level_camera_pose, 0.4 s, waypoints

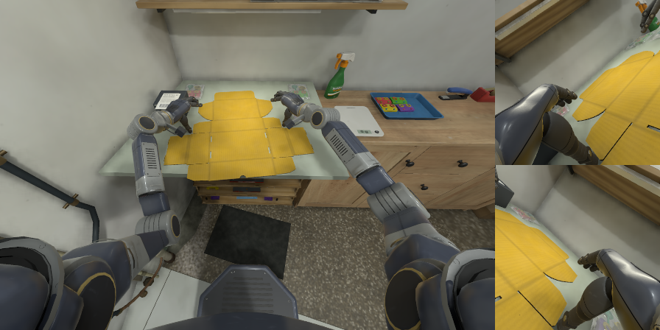R 134 461 628, -26 83 50, -38 -56 74, 96, tips 14 -11 123, 21 106 124, 4 106 125, -13 107 122, -28 104 102. L -219 461 589, 22 83 52, -32 56 -76, 96, tips 14 11 123, 21 -106 124, 4 -106 125, -13 -107 122, -28 -104 102. Base. Camera 506, 0 80 60, 100 0 0
R534615407474583550462444574096t500500500i500500500m500500500r500500500l500500500 L445615397522583552468556424096t500500500i500500500m500500500r500500500l500500500 B500500500

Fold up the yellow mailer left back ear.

R533616406474583550462444574096t502498500 L446616397t502502500
